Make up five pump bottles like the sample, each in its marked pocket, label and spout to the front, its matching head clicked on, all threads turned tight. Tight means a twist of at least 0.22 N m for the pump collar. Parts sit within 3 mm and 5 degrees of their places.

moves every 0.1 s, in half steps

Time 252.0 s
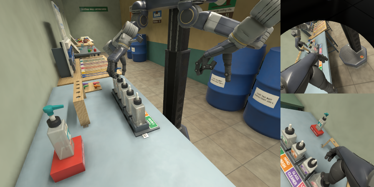C528 R470554412500600500429500430044t514518624i524576625m506576625r490540565l478539558e446533491 L570544369500600500562500421094t515508624i524399625m506399625r490460566l479461560e626514404

R421472583500470500500t501501500i500499500e455506612
R418490588500468500500e471518630
R418510588500468500500t501503500m500498500e493524638
R420528586502468499500t501507499i499497500m500496499r500501498l500500498e512526639
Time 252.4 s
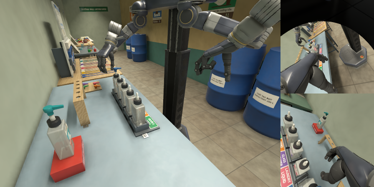C528 R450553433500600500450500414040t515520624i524575625m506574625r491540566l479539559e440536519 L570544369500600500562500421094t515508624i524399625m506399625r490460566l479461560e626514404

R423544583500470500500t500502500i500499500m500499500r499500500l501500500e530526631
R426558579500470500500t500498500l500500501
R428564577500472500500t499497501
R428566577500472500500r500500501
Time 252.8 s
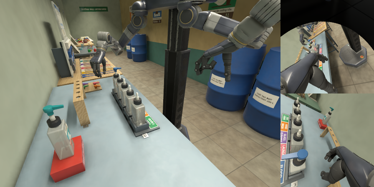C528 R434565449500600500470500405040t515520624i524574625m506574625r490540566l478539560e449541545 L570544369500600500562500421094t515508624i524399625m506399625r490460566l479461560e626514403

R428568577500472500500
R428568577500472500500
R429566576501472502500e519490540
R434562571501472502500
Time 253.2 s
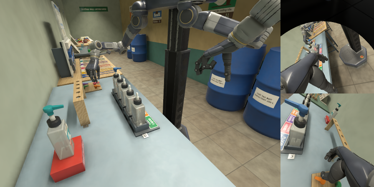C528 R419580465500600500490500400040t515520625i524574625m506574625r490540566l478539560e456542557 L570544369501600500562500421094t515508624i524399625m506399625r490460566l479461560e626514403

R447550558501478502500
R462534541500484500500
R480518523
R493506511
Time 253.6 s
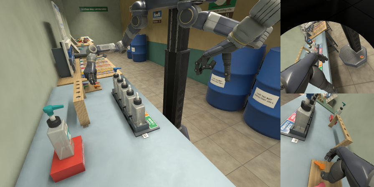C528 R412587472501600500500500400040t515520625i524574625m506574625r490540566l478539560e456541558 L570544369501600500562500421094t515508624i524399625m506399625r490460566l479461560e626514403

hold
hold
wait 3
R502500499
hold
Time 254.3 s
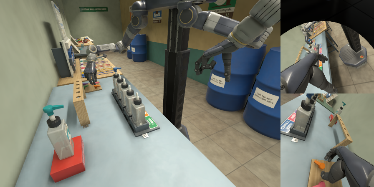C528 R411587473500600500500500400040t515520625i524574625m506574625r490540566l478539560e456541558 L570544369501600500562500421094t515508624i524399625m506399625r490460566l479461560e626514403

hold
Rt500502500m500499500
R502506499t500504500i500499500
R503516497500502500500t501510498i499496499m500496499r500500498l501500498
R504522499t500503499i500499500m500499500r500500499l501500500
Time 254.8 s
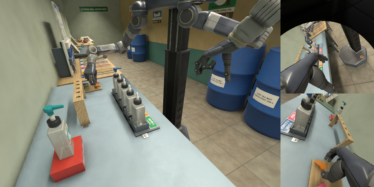C528 R412589472500600500499500400034t515524624i524573625m506572625r490540566l478539559e457541558 L570544369501600500562500421094t515508624i524399625m506399625r490460566l479461560e626514403

R503524501500502500500t500502500i500497500m500497500r500500501
R501520502t500501501i500497501m500496501r500500501l500500501
R501516502
R501510502t500503500i500496500m500495500
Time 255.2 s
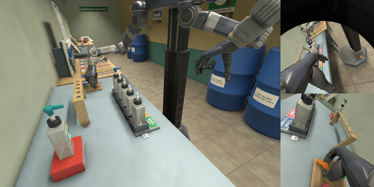C528 R412593472501600500498500400027t515527624i523569626m506568626r490540566l479539560e458543557 L570544369501600500562500421094t515508624i524399625m506399625r490460566l479461560e626514403

R501506502t500504500i500494500m500494500
Rm500494500
Rt499499500i500495500m500499500
Ri500494500
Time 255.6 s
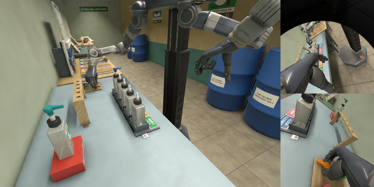C528 R412594472500600500498500400021t516529625i524564626m506564626r490540566l479539560e458543557 L570544369501600500562500421094t515508624i524399625m506399625r490460566l479461560e626514403

Ri500494500
Rt501510498i499497499m500495498r500500499l500500499
Rt502517495i499495497m500491497r500500497l501500497
R501496502t502513497i499497498m500494498
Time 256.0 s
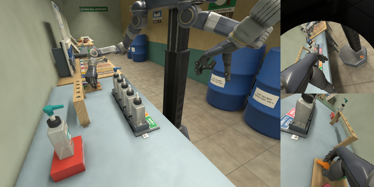C528 R412594472500600500498500400018t515529624i524562626m506563625r490540565l479539559e458543557 L570544369501600500562500421094t515508624i524399625m506399625r490460566l479461560e626514403

R501492502t502513497i499495498m500494498r500500497l501501497
R501488502t501514496i499493498m500492497r500500497l501500497
R501482502t501516496i499492498r500500497l500500498e494490506
R501478502t501516495m499491496r500500497l500500498e492488509
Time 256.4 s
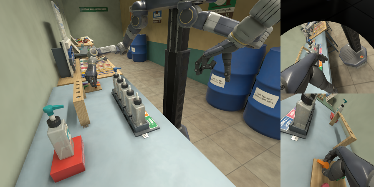C528 R412592472501600500498500400018t516530624i524562625m507563625r490540561l479539555e458542557 L570544369501600500562500421094t515508624i524399625m506399625r490460566l479461560e626514403

R502478499i498492497r500501497l500500498
R512478490t501517495l500501498
R520476477500496500500r500501498l500501498
R539470457500494500500r500501498
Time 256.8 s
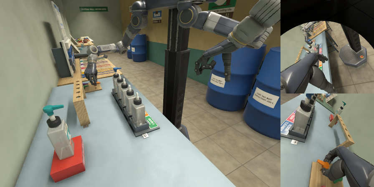C528 R414587469500600500499500400017t516530624i523562625m506563625r490541558l478540553e456541557 L570544369501600500562500421094t515508624i524399625m506399625r490460566l479461560e626514403

R554460439500492500500l500501499
R567454425500488500500e467490468
R569454420498488501500r499501499l500501499e460484460
R571454419498488501500
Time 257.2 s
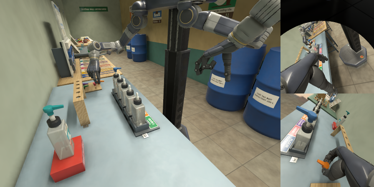C528 R427578454500600500507500400017t516530624i523562625m506562625r490541557l478541551e450539551 L570544369501600500562500421094t515508624i524399625m506399625r490460566l479461560e626514403

R571452419500488500500
R571452419500488500500
R571454419498488501500e460476425
R571454419498488501500e462472418
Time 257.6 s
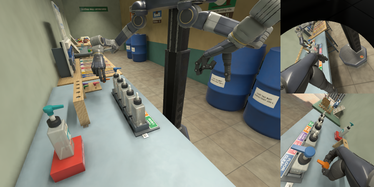C528 R443568436500600500516501401017t516530624i523562625m506562625r490542556l478542551e441535536 L570544369501600500562500421094t515508624i524399625m506399625r490460566l479461560e626514403

R571454419500488500500e468470410
R571456419499488498500e477470405
R571458417497488499500e486468402
R573460417498488501500e494466399
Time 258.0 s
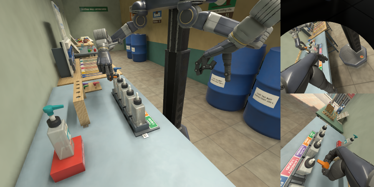C528 R458559417500600501525501403017t516530624i523562625m506562625r490542556l478542551e435528515 L570544369501600500562500421094t515508624i524399625m506399625r490460566l479461560e626514403

R573462417498488501500t501518494r500501500e504464398
R574466416497488499500t501520493i499490497m500490496e515466399
R574470416497488499500t501522493m500489496e524466401
R572474421498488501500e532468406
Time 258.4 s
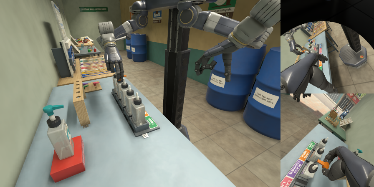C528 R474551398500600501534501406017t515531624i524562625m506563625r490543556l478542551e438520492 L570544369501600500562500421094t515508624i524399625m506399625r490460566l479461560e626514404

R565476427498490501500e537470415
R550482445498492501500i498489496m500488495e533476437
R531488465498494501500
R514494485
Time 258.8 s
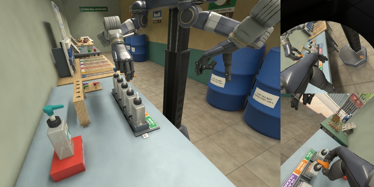C528 R486548385500600501540501409017t515531624i524561625m507563625r490543556l478542551e445514478 L570544368501600500562500421094t515508624i524399625m506399625r490460566l479461560e626514404

hold
hold
hold
hold
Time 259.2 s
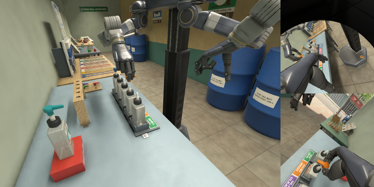C528 R486547385500600500541500409017t515531624i524561625m507563625r490543556l478542551e445514478 L570544369501600500562500421094t515508624i524399625m506399625r490460566l479461560e626514404

hold
hold
R500498506t503521493i498490497
hold
hold
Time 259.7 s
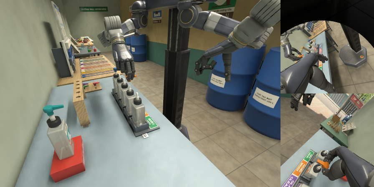C528 R486547385500600500541500409017t516530624i524562625m507563625r490543556l478542551e445514478 L570544369501600500562500421094t515508624i524399625m506399625r490460566l479461560e626514404

hold
R501504504500508500500
R501510504500516500500
R501516504500512500500
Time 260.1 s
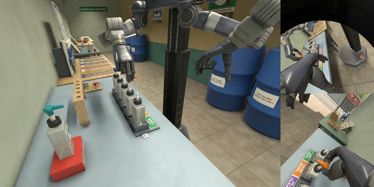C528 R486549385500600500534500406017t516530624i524562625m507563625r490543556l478542551e445515478 L570544369501600500562500421094t515508624i524399625m506399625r490460566l479461560e626514404

R501516504
R501514502
R501512502
R501512502
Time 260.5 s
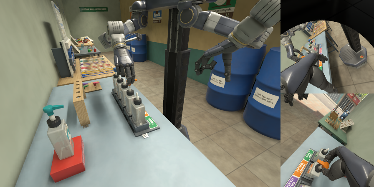C528 R486552385500600500534500406017t516530624i524561625m507563625r490543556l478542551e445517479 L570544369501600500562500421094t515508624i524399625m506399625r490460566l479461560e626514404

R501510504
hold
hold
hold
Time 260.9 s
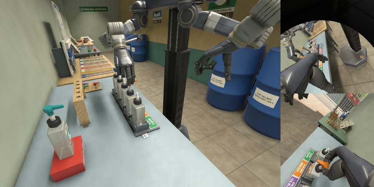C528 R486553385500600500534500406017t516530624i524561625m507563625r490543556l478542551e446517479 L570544369501600500562500421094t515508624i524399625m506399625r490460566l479461560e626514404

R499506504
R499508504
R499514504
R501518504
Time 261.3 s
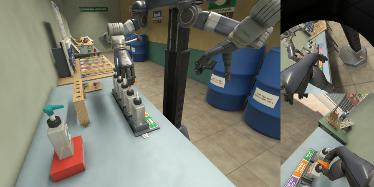C528 R486554385500600500534500406017t516530624i524561625m507562625r490543556l478542551e446518479 L570544369500600500562500421094t515508624i524399625m506399625r490460566l479461560e626514404

R499520504
R499522504
R499522504
Rt501516495i498492498m499492497
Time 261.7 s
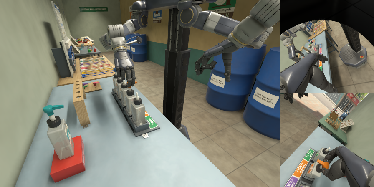C528 R486555385500600499534499406017t516530624i524561625m507562625r490543556l478542551e446519479 L570544369500600500562500421094t515508624i524399625m506399625r490460566l479461560e626514403

R499506504t500506498i499497499m500497499
R499498504t500499500i500501500m500501500
R499492504t500498500i500502500m500502500
R499484504t500497500i500503500m500503500
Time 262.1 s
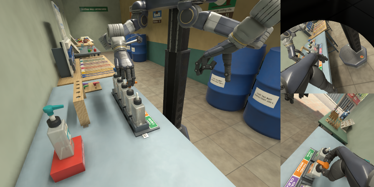C528 R486554385500600501534501406022t516528624i524563626m506564625r490543556l478542551e446519479 L570544368501600500562500421094t515508624i524399625m506399625r490460566l479461560e626514403

R499478504t500497500i500504500m500504500e494484495
R501474504t500491500i500510500m500509500r500499502l501498504
R501478504t500493500r500498506l500499503
R501482502r500499504l501498506
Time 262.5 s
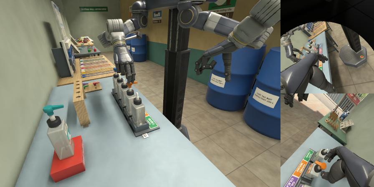C528 R486550385500600500534500406038t515520624i524573626m506573625r490541560l478540554e445516479 L570544369500600500562500421094t515508624i524399625m506399625r490460566l479461560e626514404

R501490502l500500503
Rr500500502l500500503
Rl500500502
Rr500500502
R499498504r500500502l501500501
